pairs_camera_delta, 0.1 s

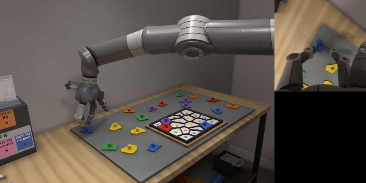R -214 124 980, -15 91 38, 33 -32 89, 20, tips 0 -23 176, 30 124 157, 0 20 179, -30 125 157. Base. Camera 487, -4 -95 -32

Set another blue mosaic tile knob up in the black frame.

position x=+1 y=+13 z=+5 grip=-1 thumb thumb_x=+0 thumb_y=-1 thumb_z=+0 index index_x=+0 index_y=+0 index_z=+0 middle middle_x=+0 middle_y=+0 middle_z=+0 ring ring_x=+0 ring_y=+0 ring_z=+0 | base forward=+0 left=+0 turn_left=+0.0
